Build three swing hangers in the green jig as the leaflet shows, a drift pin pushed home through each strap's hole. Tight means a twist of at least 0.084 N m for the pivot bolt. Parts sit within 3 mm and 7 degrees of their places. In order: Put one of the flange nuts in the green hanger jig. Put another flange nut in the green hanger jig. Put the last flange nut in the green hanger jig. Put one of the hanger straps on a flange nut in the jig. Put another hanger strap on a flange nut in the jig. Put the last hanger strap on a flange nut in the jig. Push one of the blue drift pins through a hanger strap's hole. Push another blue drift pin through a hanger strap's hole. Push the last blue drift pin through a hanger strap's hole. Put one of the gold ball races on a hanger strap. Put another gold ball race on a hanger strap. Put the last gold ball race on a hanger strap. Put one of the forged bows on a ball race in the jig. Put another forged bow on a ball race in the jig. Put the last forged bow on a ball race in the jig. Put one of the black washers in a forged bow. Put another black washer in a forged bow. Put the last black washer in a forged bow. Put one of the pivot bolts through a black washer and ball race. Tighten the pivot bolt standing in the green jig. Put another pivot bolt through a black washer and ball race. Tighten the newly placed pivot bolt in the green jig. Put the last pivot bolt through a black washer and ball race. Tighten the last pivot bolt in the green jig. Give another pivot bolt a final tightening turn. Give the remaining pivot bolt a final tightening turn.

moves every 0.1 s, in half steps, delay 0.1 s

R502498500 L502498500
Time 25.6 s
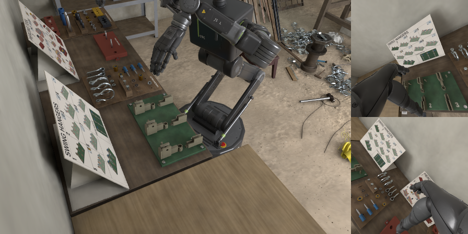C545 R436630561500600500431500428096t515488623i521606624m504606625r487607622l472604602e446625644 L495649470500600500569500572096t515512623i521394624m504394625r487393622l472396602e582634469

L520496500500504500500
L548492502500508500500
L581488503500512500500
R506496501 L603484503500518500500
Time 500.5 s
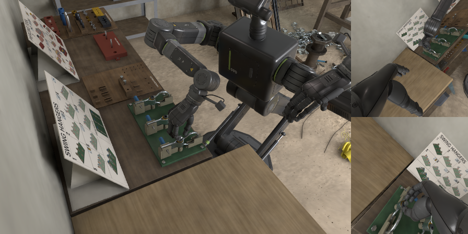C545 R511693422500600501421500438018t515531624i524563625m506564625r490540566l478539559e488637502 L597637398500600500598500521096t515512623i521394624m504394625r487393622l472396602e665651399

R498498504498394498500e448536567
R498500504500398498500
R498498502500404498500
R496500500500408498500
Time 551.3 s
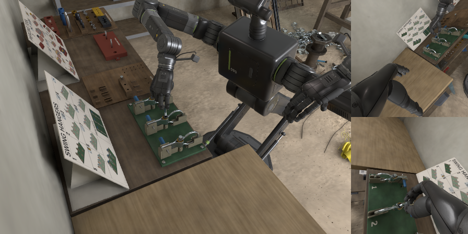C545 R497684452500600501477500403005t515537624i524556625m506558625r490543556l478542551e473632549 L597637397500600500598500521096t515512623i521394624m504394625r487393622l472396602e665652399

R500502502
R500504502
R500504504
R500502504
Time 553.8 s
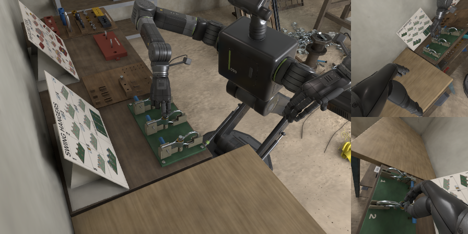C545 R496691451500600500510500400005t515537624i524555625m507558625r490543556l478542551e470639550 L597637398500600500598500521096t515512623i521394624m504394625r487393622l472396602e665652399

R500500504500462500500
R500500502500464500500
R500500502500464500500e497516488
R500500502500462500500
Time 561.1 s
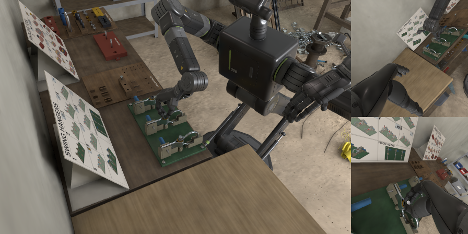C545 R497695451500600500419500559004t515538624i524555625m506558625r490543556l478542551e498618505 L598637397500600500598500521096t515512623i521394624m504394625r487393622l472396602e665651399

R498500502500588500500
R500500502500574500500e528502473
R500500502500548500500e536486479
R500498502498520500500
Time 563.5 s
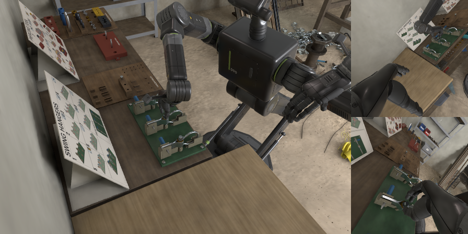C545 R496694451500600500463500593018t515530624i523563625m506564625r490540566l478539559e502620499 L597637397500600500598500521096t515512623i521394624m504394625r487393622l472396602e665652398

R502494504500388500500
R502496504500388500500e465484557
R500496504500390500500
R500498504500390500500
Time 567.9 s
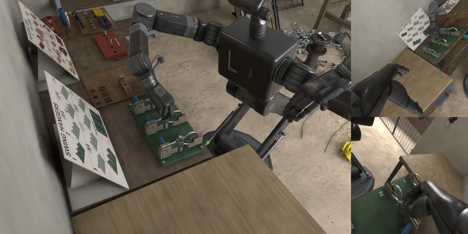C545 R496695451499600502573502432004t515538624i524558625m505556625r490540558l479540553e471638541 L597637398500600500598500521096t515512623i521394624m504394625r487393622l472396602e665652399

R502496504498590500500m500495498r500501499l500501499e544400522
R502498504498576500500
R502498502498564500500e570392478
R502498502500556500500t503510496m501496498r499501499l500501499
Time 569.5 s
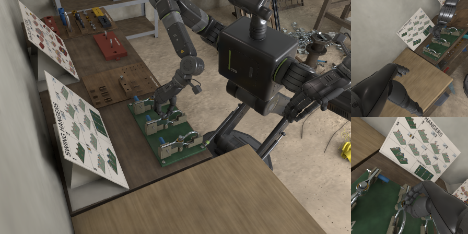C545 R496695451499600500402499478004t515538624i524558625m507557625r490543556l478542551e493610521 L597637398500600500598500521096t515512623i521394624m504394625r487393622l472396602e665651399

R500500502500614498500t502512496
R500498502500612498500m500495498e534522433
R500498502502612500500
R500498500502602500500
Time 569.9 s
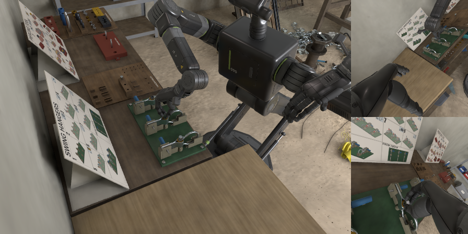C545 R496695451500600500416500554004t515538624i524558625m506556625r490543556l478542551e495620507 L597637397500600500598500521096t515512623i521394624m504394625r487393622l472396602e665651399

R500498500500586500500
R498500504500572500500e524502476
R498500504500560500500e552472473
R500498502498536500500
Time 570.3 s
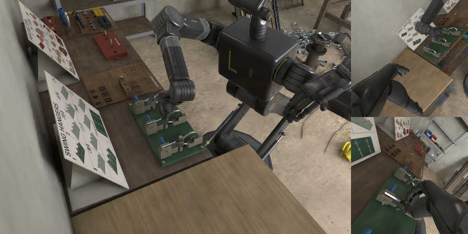C545 R496695451500600501464499593004t515538624i524558625m506556625r490543556l478542551e498624499 L597637398500600500598500521096t515512623i521394624m504394625r487393622l472396602e665651398

hold
Rt502511496
Rt502508498i499494498m500497499
hold
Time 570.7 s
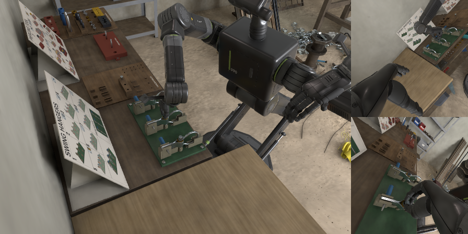C545 R496695450500600500480500598004t515538624i524558625m506556625r490543556l478542551e503620498 L598637398500600500598500521096t515512623i521394624m504394625r487393622l472396602e665651398

Rt502507498i499495498m500498499
R500498502t501504499i499498499m500499499
Rt500500499i499500500m500500499
Rt500499500i500501500m500501500
R500496504t500498500i500502500m500502500
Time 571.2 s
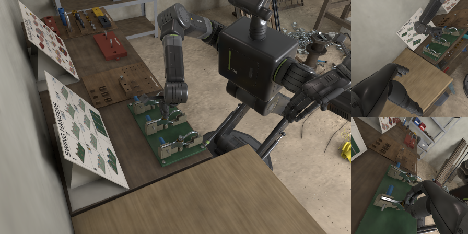C545 R496695450500600500479500598006t515537624i524558625m506557625r490543556l478542551e503621498 L597637398500600500598500521096t515512623i521394624m504394625r487393622l472396602e665651398

Rt500498500i500502500m500503500
Rt500496500i500504500m500504500
R500498502m500504500
Rt500497500i500502500r500499502l500499501
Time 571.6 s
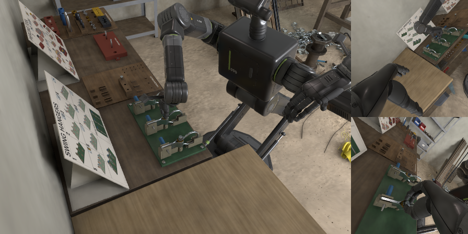C545 R496695451500600500479500598011t515534624i524561625m506560625r490543556l478542551e503620498 L597637398500600500598500521096t515512623i521394624m504394625r487393622l472396602e665651398

Rt500498500r500497503l501497503
Rr500498506l500499504
R500496502t500499500m501501500r500499504l500499503
R500492502l501500506
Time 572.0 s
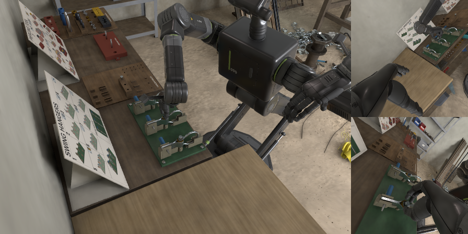C545 R496695450500600500479500598017t515531624i524563625m506562625r490540559l478540553e503620498 L597637398500600500598500521096t515512623i521394624m504394625r487393622l472396602e665651398

R500492504500470500500r500500502e489500509
R502494504500426500500r500500502e474500524
R502494504500398500500r500500502
R500494504500390500500r500500502e476480542
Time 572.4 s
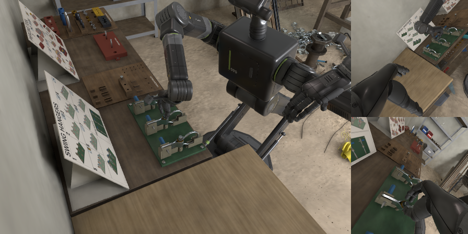C545 R496694451500600500457500590018t515531624i524563625m507563625r490541563l479539559e501620500 L597637397500600500598500521096t515512623i521394624m504394625r487393622l472396602e665651399

R500492504500390500500r500500502
R502494504500390500500r500500502
R502496504500390500500
R500498504500390500500
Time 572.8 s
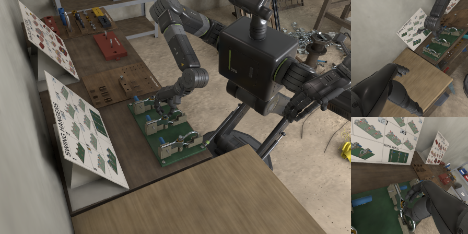C545 R497693451500600501406500534018t515531624i524563625m507563625r490540565l479540559e495616510 L598637398500600500598500521096t515512623i521394624m504394625r487393622l472396602e665651399

R500498504500390500500e453498588
R499498506500388498500
R499498506500390498500e450522599
R498498504500392498500
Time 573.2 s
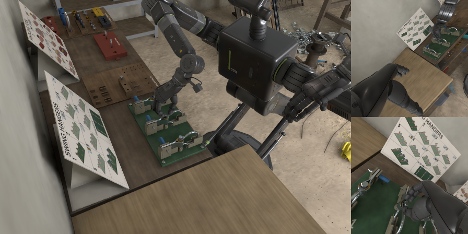C545 R497693451500600501410500457018t515531624i524563625m507563625r490540566l479540559e485616528 L597637398500600500598500521096t515512623i521394624m504394625r487393622l472396602e665652398

R498498504498396500500
R496498504498404498500
R496500504500410498500e474542552
R496500502500416498500
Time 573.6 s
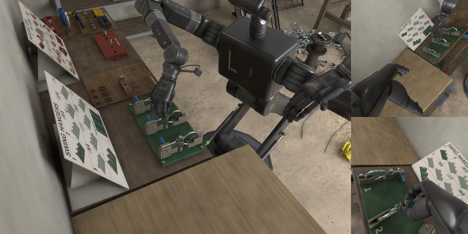C545 R497693452499600501461500408018t515531624i524563625m507563625r490540566l479540559e476625545 L597637398500600500598500521096t515512623i521394624m504394625r487393622l472396602e665651399

R498498500498420498500e476556522
R498498500500420498500e466590507 Le498500498
R496498502500416500500e467612489
R496500502500410500500e475614468
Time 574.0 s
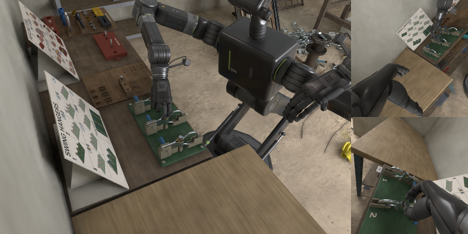C545 R496693451499600501518501402018t515531624i524563625m507563625r490540566l479540559e471636550 L598637398500600500598500521096t515512623i521394624m504394625r487393622l472396602e665652398

R496500502500402498500
R498500502500394498500
R500498500500388500500
R502498500500386500500
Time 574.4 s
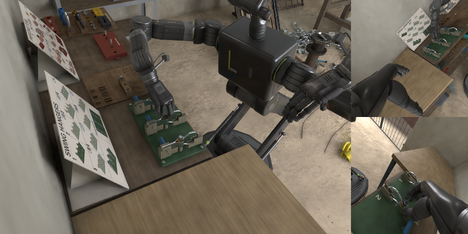C545 R495693451500600501576500434018t515531624i524563625m507563625r490540566l479540559e468654541 L597637398500600500598500521096t515512623i521394624m504394625r487393622l472396602e665652398

R502498500500388500500e529498395
R500500500500388500500
R500500500500388502500e543482400
R502504500500388502500e550460405
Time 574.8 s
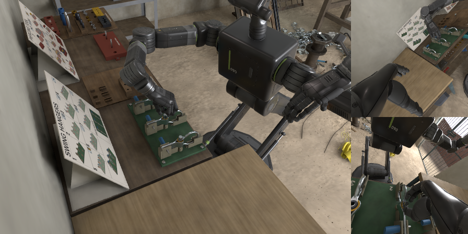C545 R496693451501600500600499507018t515531624i524563625m507563625r490540566l479540559e473656521 L597637397500600500598500521096t515512623i521394624m504394625r487393622l472396602e665652399

R500502500500392504500e553436421
R500498502500396504500e560412433
R500500504502426504500t500504500i500496500m500496500e548430456
R498500504500466502500
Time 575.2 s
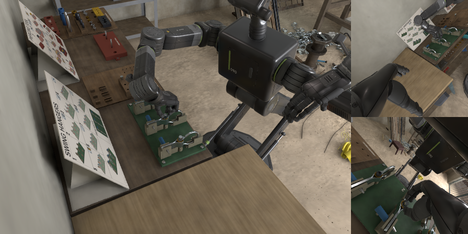C545 R496695450501600500567500574018t515531624i524563625m507563625r490540566l479540559e483646505 L597637397500600500598500521096t515512623i521394624m504394625r487393622l472396602e665652398

Rt500504500i500496500m500496500
Rt500504500i500495500m500495500
R500498502500504502500t500504500
R502498502500508502500t500499500i500495500m500501500
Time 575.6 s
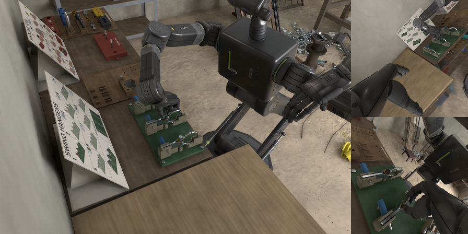C545 R496695451500600500555500584009t515534624i524559625m507559625r490540566l479540559e486641503 L597637398500600500598500521096t515512623i521394624m504394625r487393622l472396602e665652398

R500500502500534500500t501505498i499499499m499499499
R498500504500570500500t501510497i499497499m499496498r500500498l500500498e477498534
R496500504500596500500t501513496i499497498m499494498r500500497
R499498506498608500500t501510497i499496498l500500497
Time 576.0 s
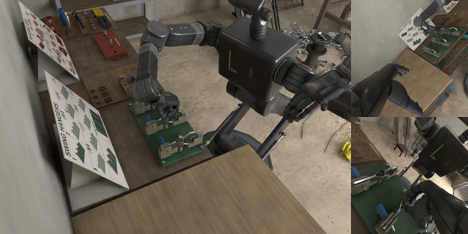C545 R496695451500600500574500568007t515536624i524557625m506558625r490540565l479540559e484642506 L598637397500600500598500521096t515512623i521394624m504394625r487393622l472396602e665652398

R501498506498612500500t502510497i498494498m500495498r500500497
R501496506498612500500t503511496m500495497r500500497l501501498
R500498504498612500500i498494498l501501498
R500498504498612500500t502512496i499493497m500494497r500500497l501501498e479474602
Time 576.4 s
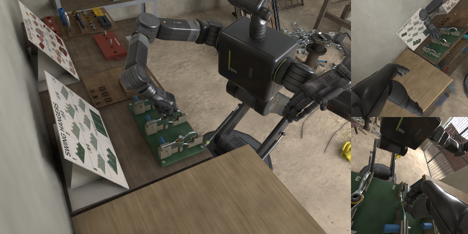C545 R496695451499600501600501498004t514538624i524557625m506557625r490540562l479540556e475641523 L597637398500600500598500521096t515512623i521394624m504394625r487393622l472396602e665652398

R500498504498612500500i499492497m500494498l500500498
R502498504498612500500r500501497l500500498e507440584
R502498504496606500500
R502498504498600500500r500501498l500501498e545398532
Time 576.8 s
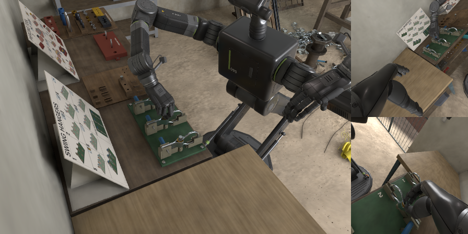C545 R496695451499600501569502428004t514538623i524556625m506557625r490541559l479541553e473634542 L597637398500600500598500521096t515512623i521394624m504394625r487393622l472396602e665652399

R502498504498588500500
R502498504498566500500
R502498502498548500500r499501499e574410471
R500498504500542500500e575420465
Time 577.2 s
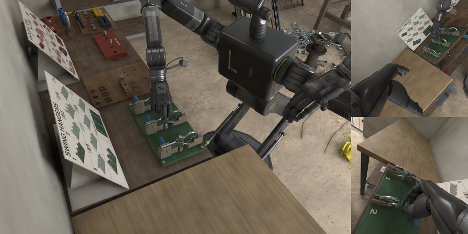C545 R496695451500600501516501401004t514538624i524556625m506557625r490541557l478542552e483613545 L598637398500600500598500521096t515512623i521394624m504394625r487393622l472396602e665652399

R498498504500542502500e560442471
R500498504500542502500e540466478
R500498504500544500500e532476479
R500498502500550500500e530480477
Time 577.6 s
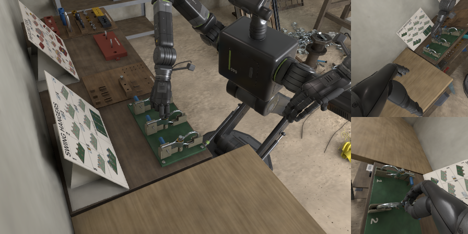C545 R496695452500600501487500401004t514538624i524556625m506557625r490542556l478542551e495601539 L598637397500600500598500521096t515512623i521394624m504394625r487393622l472396602e665652398

R500498502498554500500e518490480
R502498500498554500500e500504482
R502498500500568500500e486518475
R500498500500590500500e478532456
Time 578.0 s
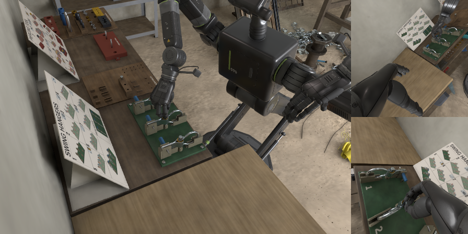C545 R496695452500600500453500412004t514538624i524556625m506557625r490542556l478542551e498600536 L598637398500600500598500521096t515512623i521394624m504394625r487393622l472396602e665652398

R500498500500606500500e473546438
R502498500500610500500e479554424
R502498500500612500500e485560417
R502498502500612500500
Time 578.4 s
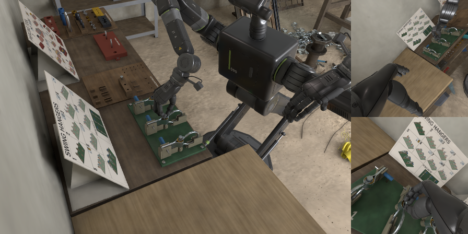C545 R496695451500600500408500462004t514538624i524556625m506557625r490542556l478542551e493608525 L597637398500600500598500521096t515512623i521394624m504394625r487393622l472396602e665652398

R500498502500612500500t504512496r500501499l500500499
R500498502500612500500
R500500502502612500500
R500500500502612500500
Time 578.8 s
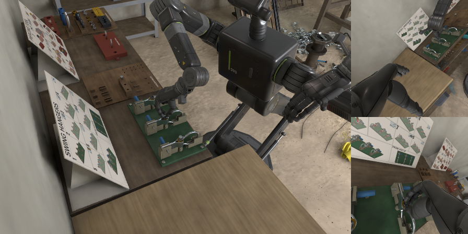C545 R496695451500600499408500539004t515538624i524556625m506557625r490543556l478542551e497615509 L597637397500600500598500521096t515512623i521394624m504394625r487393622l472396602e665652398

R500500500500604500500
R498498502500588500500e509528467
R498500504500578500500e528504471
R500498502500554500500e536488477
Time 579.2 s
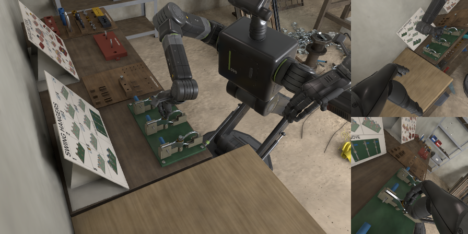C545 R496695451500600501456499590004t515538624i524556625m506556625r490543555l478542551e499622500 L597637397500600500598500521096t515512623i521394624m504394625r487393622l472396602e665652398

R500498502498524500500
R500498502498506500500
hold
hold
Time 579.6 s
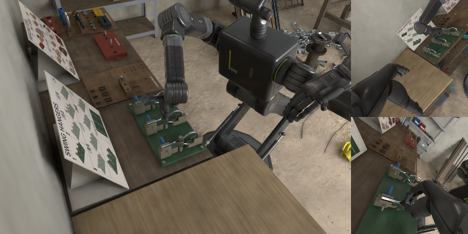C545 R496695450500600500480500598004t515538624i524556625m506556625r490543555l478542551e503620497 L598637398500600500598500521096t515512623i521394624m504394625r487393622l472396602e665651398

Rt501508498i498495498m500496498
Rt500502500i500499500m500499500
R500496504t500499500i500501500m500501500
Rt500499500i500502500m500502500
